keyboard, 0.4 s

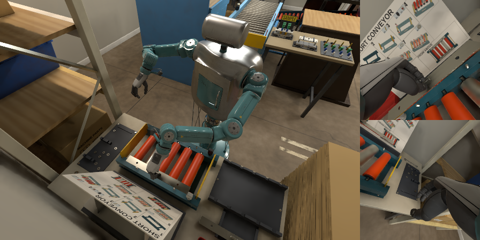R -229 706 815, 0 100 1, -77 1 -64, 34, tips 15 23 124, 21 71 125, 4 72 125. L -105 773 341, 0 100 1, 47 -1 88, 1, tips 15 -37 124, 21 -53 125, 4 -54 125. Base. Camera 941, 1 76 65, 100 -1 0

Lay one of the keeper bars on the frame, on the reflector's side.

L> a12 f41 w5 x1
